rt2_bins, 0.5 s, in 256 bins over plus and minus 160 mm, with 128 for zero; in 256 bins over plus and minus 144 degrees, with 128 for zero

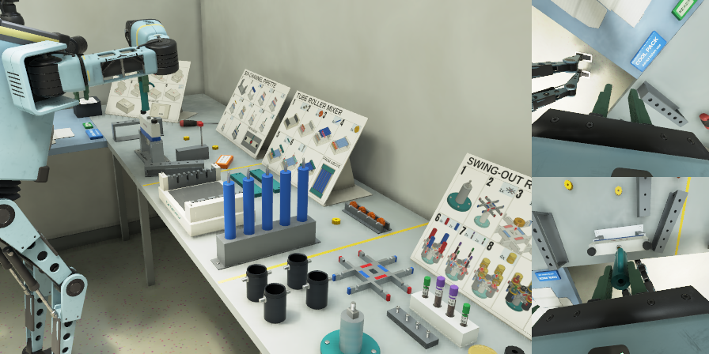R 477 -82 1074, 1 -1 -100, -25 -97 1, 26. L 419 267 993, -1 1 -100, 100 1 -1, 30. Base. Camera -666 -1689 1508, 69 61 -38, 66 -75 0

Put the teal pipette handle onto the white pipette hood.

0 132 129 119 128 128 128 255 128 128 128 128 128 128 185 128 128 128
